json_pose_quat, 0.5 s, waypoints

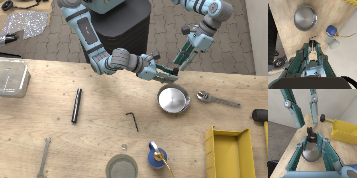R 536 -98 219, 53 64 -55, 82 -54 16, 30. L 541 -51 264, 3 -60 -80, 80 -46 38, 27. Camera 774 -507 1081, -30 27 -91, 65 76 1
{"right": {"position": [0.536, -0.098, 0.219], "rotation": [0.159, -0.755, -0.451, -0.449], "gripper": 0.030}, "left": {"position": [0.541, -0.051, 0.264], "rotation": [0.291, 0.845, 0.430, -0.130], "gripper": 0.027}}

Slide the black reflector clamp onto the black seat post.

{"right": {"position": [0.537, -0.098, 0.219], "gripper": 0.000}, "left": {"position": [0.543, -0.067, 0.242], "rotation": [0.293, 0.843, 0.431, -0.133]}}
